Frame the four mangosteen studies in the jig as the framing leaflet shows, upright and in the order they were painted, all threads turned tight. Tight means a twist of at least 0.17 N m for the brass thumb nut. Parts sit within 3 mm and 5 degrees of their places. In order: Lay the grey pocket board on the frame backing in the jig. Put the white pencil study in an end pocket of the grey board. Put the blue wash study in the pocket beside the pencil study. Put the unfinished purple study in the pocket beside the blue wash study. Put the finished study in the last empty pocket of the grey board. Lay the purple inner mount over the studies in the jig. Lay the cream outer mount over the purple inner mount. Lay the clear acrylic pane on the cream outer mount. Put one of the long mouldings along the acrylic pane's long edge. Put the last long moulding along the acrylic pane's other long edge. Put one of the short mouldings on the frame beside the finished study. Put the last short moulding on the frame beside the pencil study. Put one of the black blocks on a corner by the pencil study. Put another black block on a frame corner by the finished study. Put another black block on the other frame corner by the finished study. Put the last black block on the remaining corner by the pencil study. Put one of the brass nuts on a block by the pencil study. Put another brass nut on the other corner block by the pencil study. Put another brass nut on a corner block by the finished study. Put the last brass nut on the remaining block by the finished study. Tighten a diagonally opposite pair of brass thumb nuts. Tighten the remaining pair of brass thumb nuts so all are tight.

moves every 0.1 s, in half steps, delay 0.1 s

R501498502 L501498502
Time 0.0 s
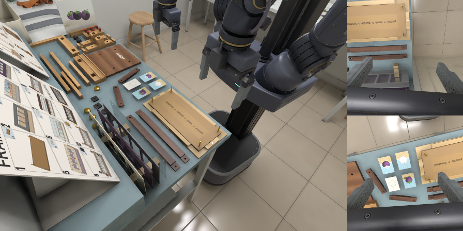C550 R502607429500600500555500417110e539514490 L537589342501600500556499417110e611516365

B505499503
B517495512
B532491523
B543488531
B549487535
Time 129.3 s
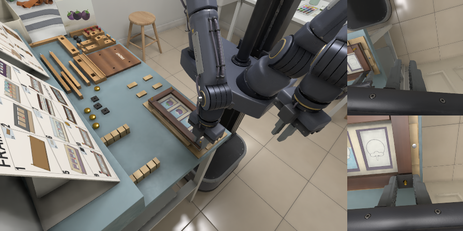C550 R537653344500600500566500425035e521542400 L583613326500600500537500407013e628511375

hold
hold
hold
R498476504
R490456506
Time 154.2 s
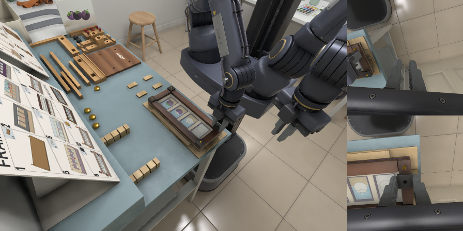C550 R554648359500600500566500425025e530532407 L583613326500600500537500407013e628511375

R515502517
R514502515
R508502509
R503504505
R500508504
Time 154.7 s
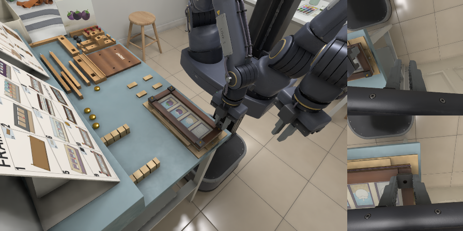C550 R557649361500600500566500425025e532531407 L583613326500600500537500407013e628511375

R500512504
R499516503
R501518502
R501514502
R499506503
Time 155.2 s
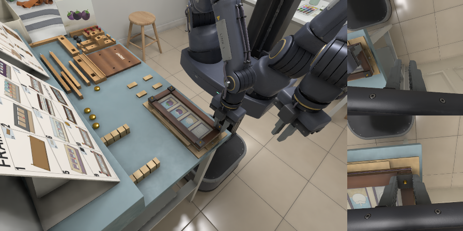C550 R557653361500600500566500425025e533534405 L583613326500600500537500407013e628511375

R499502503
hold
hold
R499500503500500500510
hold
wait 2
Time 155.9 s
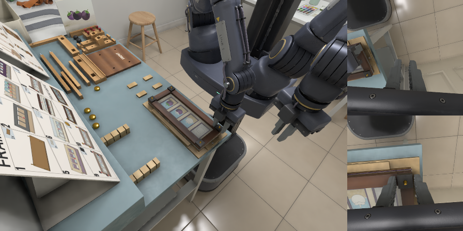C550 R557654361500600500566500425035e533534404 L583613326500600500537500407013e628511375

hold
hold
R501478502
R494458501
R467460504498500501500
R435474505498500504500
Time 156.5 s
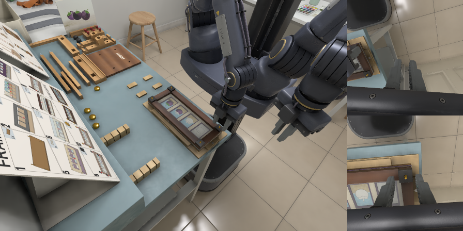C550 R554647362500600499566500425035e531530408 L583613326500600500537500407013e628511375

R409486505496500505500
R399494504496500505500e443494522
R394498505496500505500
R392500504496500505500
R393500503494500506500
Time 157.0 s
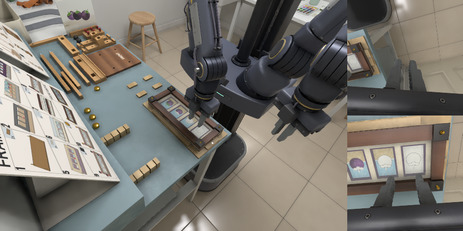C550 R527646362496600496567500425035e516528414 L583613326500600500537500407013e628511375

R394500505494500506500
R395498506496500505500
R393498506496500505500
R393500503496500505500
R396500504494500506500
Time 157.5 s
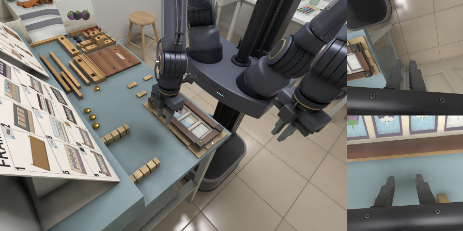C550 R498646363491599492567500426035e503530420 L583613326500600500537500407013e628511375

R394498505494500506500
R394498505496500505500
R393500506496500505500
R394500505497500507500
R396498504495500508500
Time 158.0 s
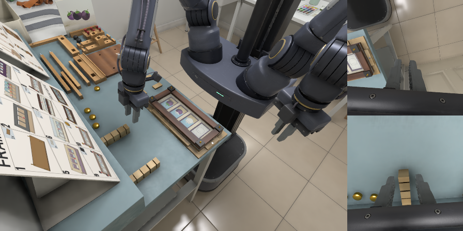C550 R470646364487598488567500426035e491534426 L582613326500600500537500407013e628511375

R396498504494500506500
R394500505494500506500
R405504503496500505500
R425516505498502504500
R446528503497502502500
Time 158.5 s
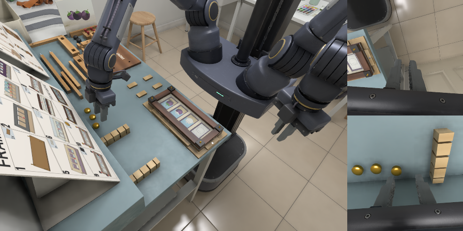C550 R443648364483597485567500425035e481543429 L582613327500600500537500407013e628511375

R472536501
R491534501
R501520502
hold
hold
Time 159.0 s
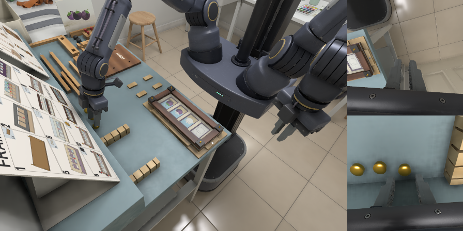C550 R440655364482597484566500425035e478548427 L582613327500600500537500407013e628511375

hold
R500514500
R500530500
R501534502e490522492
R501528502e490520495
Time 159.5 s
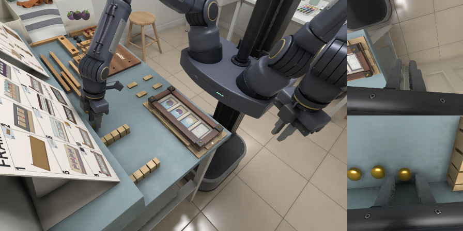C550 R440660364482597484566500425035e477551426 L582613326500600500537500407013e628511375

R501516502
R501504502
R501498502
R501498502500500500478
hold
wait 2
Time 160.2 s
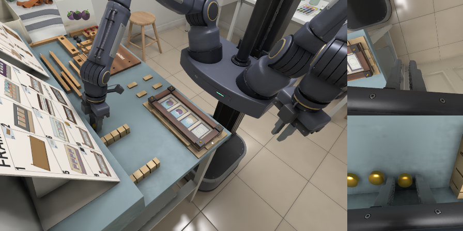C550 R440662364482597484566500425034e476552425 L582613327500600500537500407013e628511375

hold
hold
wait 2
R501486502
R502468503
R505444504
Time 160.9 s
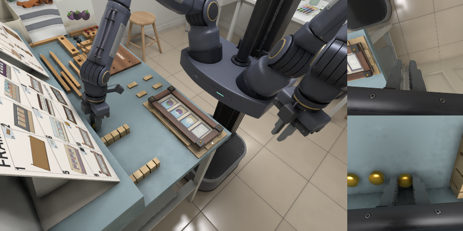C550 R440660364482597484566500425024e477550426 L582613326500600500537500407013e628511375

R512428504
R531430500
R551448494
R575472484
R597488477
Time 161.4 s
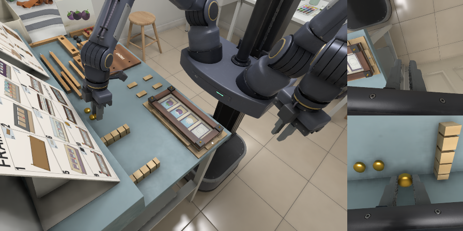C550 R448645363482597484566500425024e485539429 L582613327500600500537500407013e628511375

R604498475
R608498473
R609500474
R607500475
R604500475e554490469
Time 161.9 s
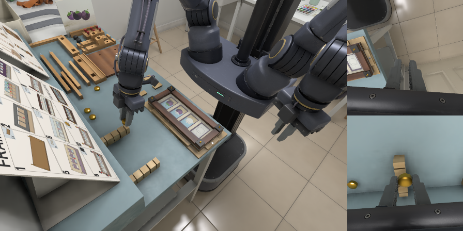C550 R477645356482597484566500425024e500532420 L583613326500600500537500407013e628511375

R609500474e555492468
R607500475e558494468
R607500475e561498469
R606498474e562500471
R606498474e565504471
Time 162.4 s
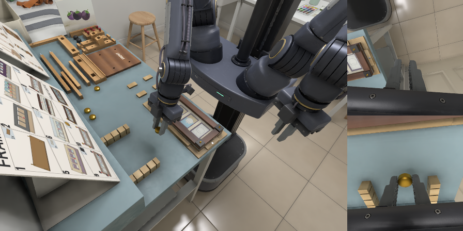C550 R506645348482597484566500425024e517531411 L583613326500600500537500407013e628511375

R604498475e563506472
R606500476e561510473
R583498481e549508481
R563500487e536508487
R530498495e516506492
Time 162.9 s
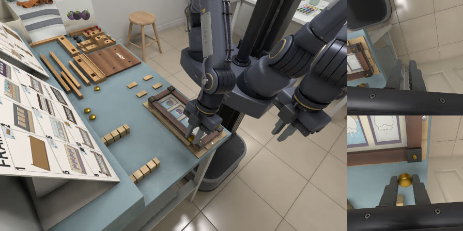C550 R532645342482597484566500425024e531533405 L583613326500600500537500407013e628511375

Re503502498
R501498502
hold
hold
R502500503
R504504507
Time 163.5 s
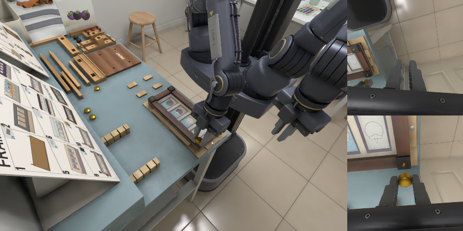C550 R534645341482597484566500425024e532533405 L583613326500600500537500407013e628511375

R509508511
R514512515
R513510513
R508506509
R503504505
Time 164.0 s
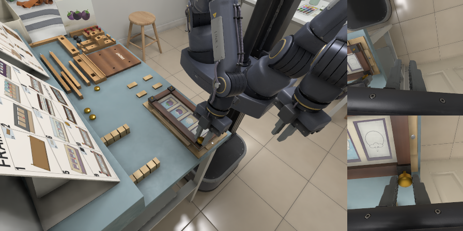C550 R537648343482597484566500425024e535533404 L583613326500600500537500407013e628511375

R500504504
R499506503
R499508503
R499506503
R499504503
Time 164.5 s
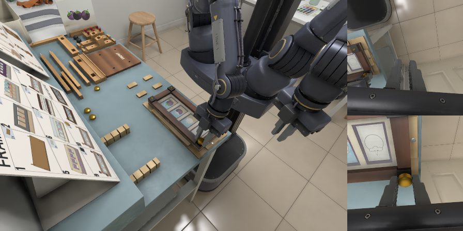C550 R537650344482597484566500425024e535534403 L583613326500600500537500407013e628511375

hold
hold
R501502502498500501510
hold
hold
hold
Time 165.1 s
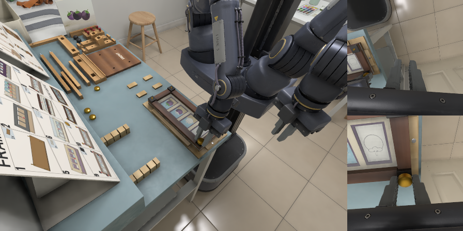C550 R537651344482597484566500425034e536535403 L583613326500600500537500407013e628511375

R499498503
hold
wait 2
R493478504
R479462508502500499500
R448470518
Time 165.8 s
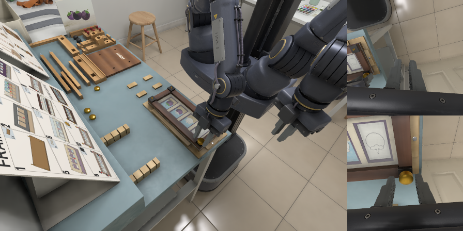C550 R535647344482597484566500425034e533532406 L583613326500600500537500407013e628511375

R417490526502500499500
R403500530503500498500
R401500531502500496500
R403500533
R403500533502500499500
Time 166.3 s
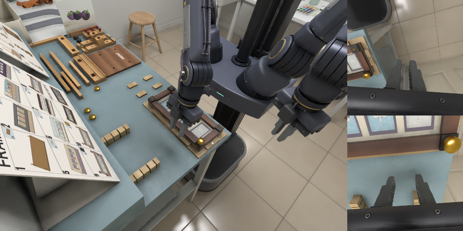C550 R510646352484598486566500425034e516530412 L582613326500600500537500407013e628511375

R403500533503500498500e428506531
R401498531
R400500532502500499500
R401498531503500498500
R403498533502500496500
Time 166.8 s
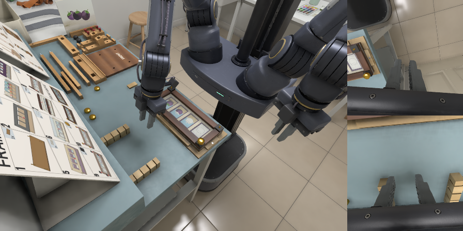C550 R484646360486598488567500425034e499532421 L583613326500600500537500407013e628511375

R400500532
R403500530502500499500
R403500530503500498500
R403500533
R404500532502500499500
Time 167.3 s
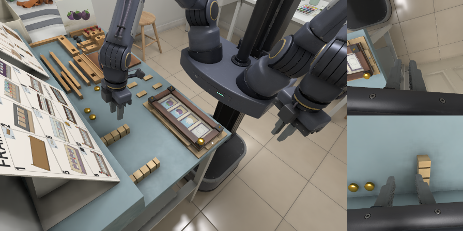C550 R456646368489599490567500426034e484538430 L582613326500600500537500407013e628511375

R406500531502500499500
R411504527501500497500
R427516522502500499500
R450530517
R478536509
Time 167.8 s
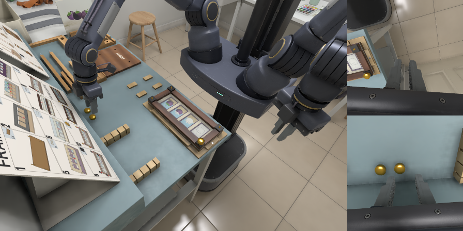C550 R435650374491599492567500426034e475547434 L582613327500600500537500407013e628511375

R493534504500500500500
R501520502
hold
hold
hold
hold
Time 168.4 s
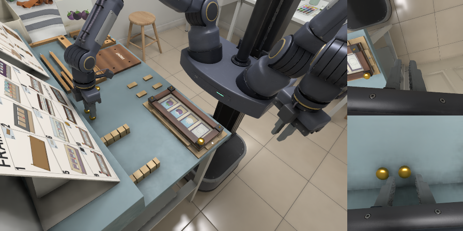C550 R434655375491599492567500426034e473550433 L582613327500600500537500407013e628511375

hold
R500514500
R500530500
R501536502
R501528502
R501516502
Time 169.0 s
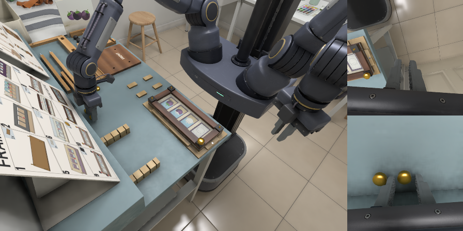C550 R434661374491599492567500426034e472554431 L582613326500600500537500407013e628511375

hold
hold
R501496502500500500479
hold
R501498502
hold
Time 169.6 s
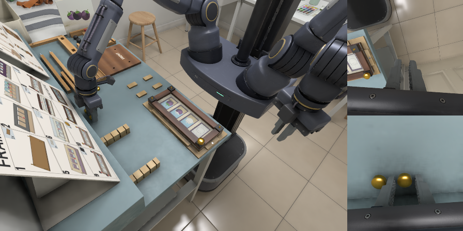C550 R434662375491599492567500426025e472554431 L582613327500600500537500407013e628511375

hold
hold
R501486502
R502470503e501486513
R507444503
R512428504
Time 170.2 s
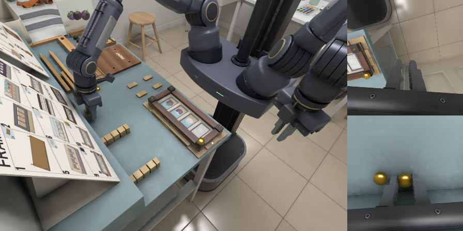C550 R434656375491599492567500426024e473550433 L582613327500600500537500407013e628511375

R530432503
R551448499
R578470493
R599488488
R609498486
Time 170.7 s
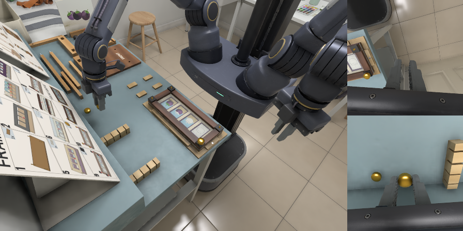C550 R451645373491599492567500426024e482538434 L582613327500600500537500407013e628511375

R611498485
R609498486
R607500487
R612500487
R607498487
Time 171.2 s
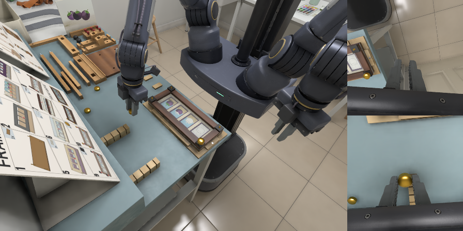C550 R480645369490599492567500426024e495530428 L583613326500600500537500407013e628511375

R612498487e550484474
R610500488e549488472
R610500488e555490470
R612500487e559492470
R611500485
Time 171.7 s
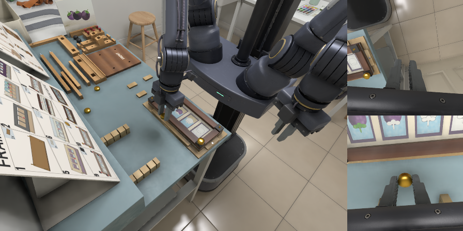C550 R510645365491599492567500426024e510527420 L583613326500600500537500407013e628511375

R607498487
R607498487
R610498488
R610500488
R603500487
